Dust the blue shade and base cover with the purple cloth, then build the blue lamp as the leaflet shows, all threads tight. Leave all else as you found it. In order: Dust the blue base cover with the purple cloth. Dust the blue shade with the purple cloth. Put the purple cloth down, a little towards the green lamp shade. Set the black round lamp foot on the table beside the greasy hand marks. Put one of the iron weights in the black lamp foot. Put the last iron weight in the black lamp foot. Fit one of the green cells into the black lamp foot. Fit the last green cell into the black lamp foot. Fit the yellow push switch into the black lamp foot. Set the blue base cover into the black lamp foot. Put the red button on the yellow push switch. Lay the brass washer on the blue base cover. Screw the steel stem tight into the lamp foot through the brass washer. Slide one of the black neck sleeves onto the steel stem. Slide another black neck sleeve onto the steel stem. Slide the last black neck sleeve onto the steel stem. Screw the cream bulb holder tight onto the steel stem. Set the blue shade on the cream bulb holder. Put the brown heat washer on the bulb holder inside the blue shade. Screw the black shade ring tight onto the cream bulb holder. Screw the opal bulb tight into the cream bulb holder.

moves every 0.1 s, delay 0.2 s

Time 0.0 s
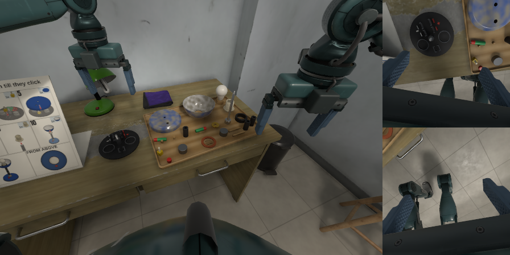C543 R553562315500600499600500496110e617519279 L440559354500600499600500496110e394514295 E502543

hold
E510499
E535496
E565493
E585491
E586491
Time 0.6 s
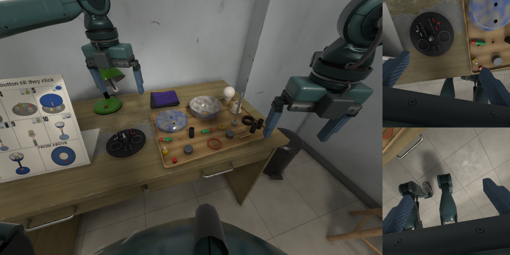C542 R559562310500600499599500488110e621520269 L450559358500600499599500487110e399514304 E507542

E564494
hold
hold
hold
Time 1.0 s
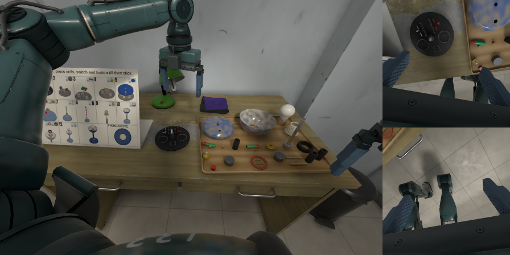C540 R581563285500600500590500456110e626520226 L494560367499600499590500455110e428515332 E526540

hold
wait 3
R500497500 L500497500
R500490500e500491500 L500490500e500491500
R500482500e500482500 L500482500e500482500
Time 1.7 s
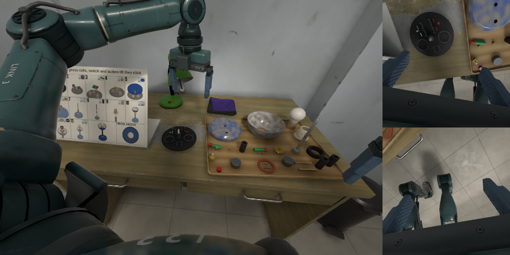C540 R583563283500600500588500453110e625520222 L498560367499600499588500453110e431515334 E528540

R500477500e500478500 L500477500e500478500
R500476500e500478500 L500476500e501478500
R500477500e500478500 L500477500e501478500
R500482500e500480500 L500482500e499480500
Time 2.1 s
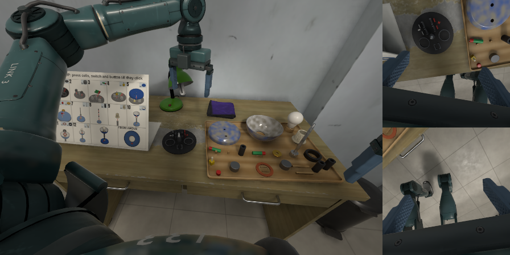C540 R583562283500600500588500453110e625520223 L498558367499600499588500453110e431514334 E528540

R500491500e501486499 L500491500e499486501
hold
R500500500
hold
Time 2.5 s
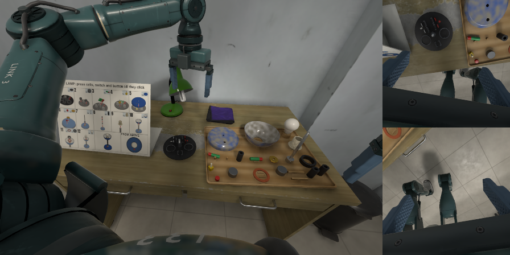C540 R583563283500600500588500453110e625520222 L498559367499600499588500453110e431515334 E528540

hold
hold
B503498500
B509493500
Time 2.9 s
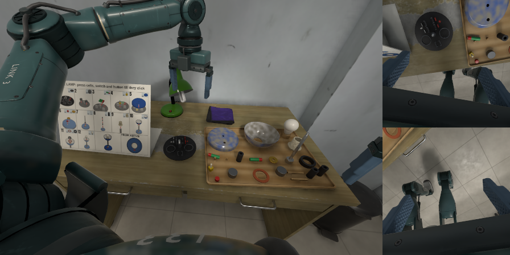C540 R583563283500600500588500453110e625520222 L498560367499600499588500453110e431515334 E528540

B518486500
B527479499
B534474499
B539471499
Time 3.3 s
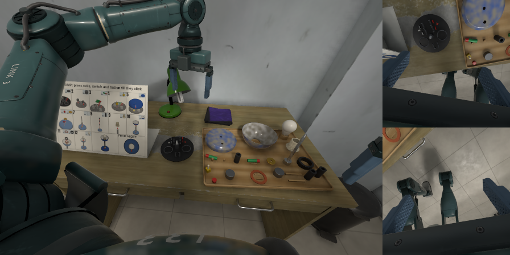C540 R583563283500600500588500453110e626520223 L498560367500600499588500453110e431515335 E528540

L500500500 B542468499
B543467499
B542468499
B539470499
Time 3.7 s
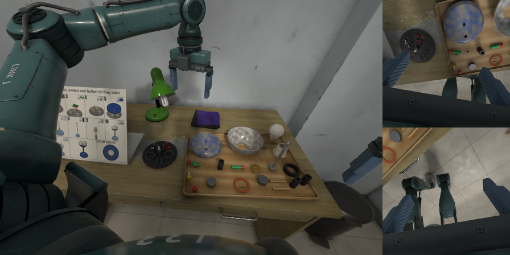C540 R583563283500600500588500453110e626520222 L498560367500600499588500453110e431515334 E528540

B534474499
B527480500
B519486500
B510492500
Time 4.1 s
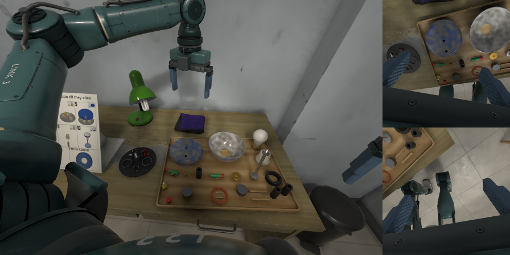C540 R583563283499600500588500453110e625520222 L498560367499600499588500453110e431515334 E528540

hold
hold
hold
hold
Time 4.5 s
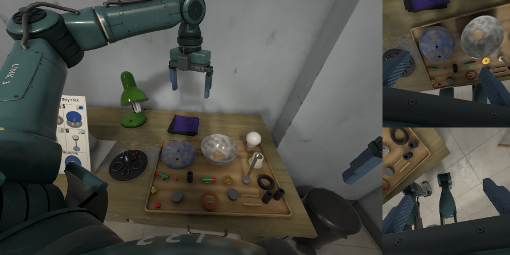C540 R583563283499600500588500453110e625520222 L498560367499600499588500453110e431515334 E528540

hold
hold
hold
R511498496500501500500 L499508507501498500475
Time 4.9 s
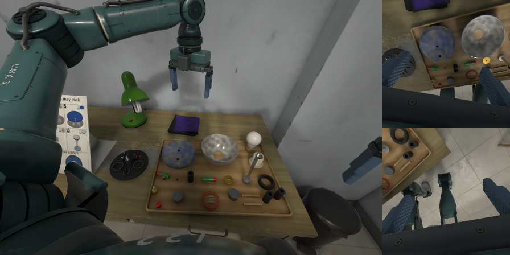C540 R583563283500600500588500453110e625520222 L498560367499600499588500453110e431515334 E528540

R523496491 L498518516503496500500
R534494486500502500500 L496528524504494499500
R542492483500503500500 L495534530505492498500
R546491482500503500500 L495538534506491499500
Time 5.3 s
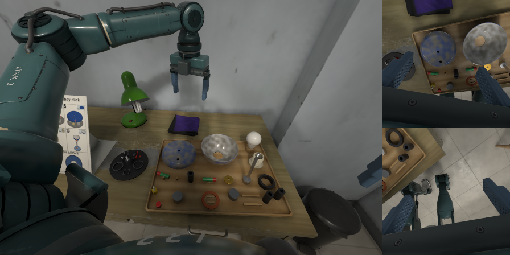C540 R590562280500600500588500452110e626522218 L497565372500600502590501456095e431516335 E528540

R546492482500503499500 L495540535507490499500e505513505
R542493483500502499500 L495540536507490498500
R535494486500502500500 L495540536507491497500
R524496490 L495540535506491497500
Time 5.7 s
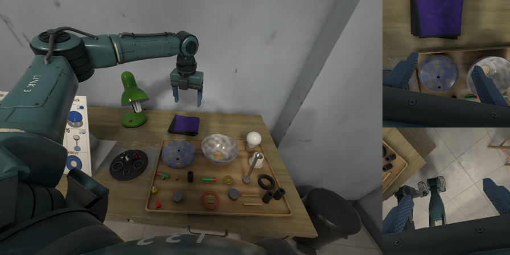C540 R610558272500600500585500448110e628527205 L495582386501599511595503470085e432523337 E528540

R514498494500501499500e499500493 L495538534506491498500
R507499498e499497496 L496531528506492498500
L497524522505494498500
L499515514503497498500
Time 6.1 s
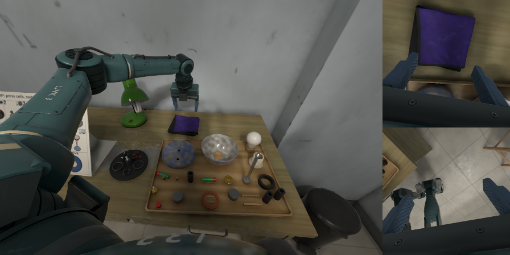C540 R619557268500600500584500446110e627529199 L492600401502598520599502484085e436532340 E528540

R499500500 L500509508502498499500
L500503504
hold
hold
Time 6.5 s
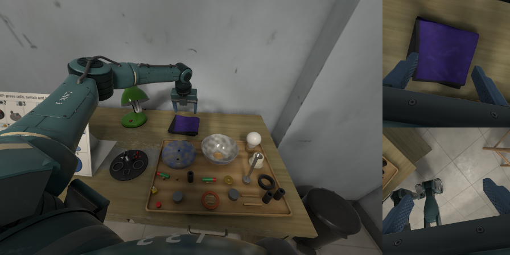C540 R619557268500600500584500446110e627529198 L492606407503597524599500489085e439536341 E528540

hold
L500516499
L500531499
L501536500
L501532501e508513501
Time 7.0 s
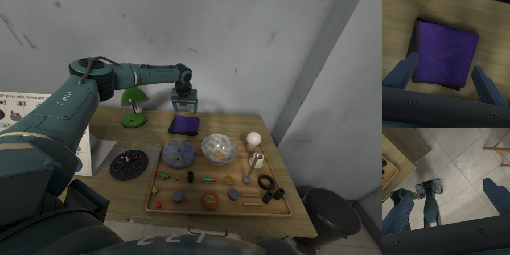C540 R619557268500600500584500446110e627529199 L492608407503597524599500489085e439538341 E528540

L500524500
L499517500
L500509500
hold
